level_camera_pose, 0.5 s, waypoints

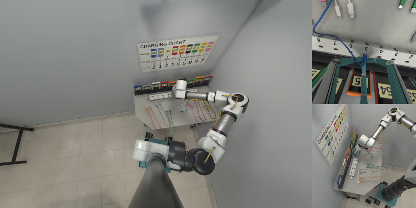R 176 1039 533, -3 95 31, -98 -9 18, 6, tips 0 -12 199, 5 11 199, -4 2 197. Base. Camera 1103, 0 93 36, 100 0 0
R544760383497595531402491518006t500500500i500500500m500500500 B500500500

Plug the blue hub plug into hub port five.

R544762382496595530402491515000t500512496i490486495m507497497
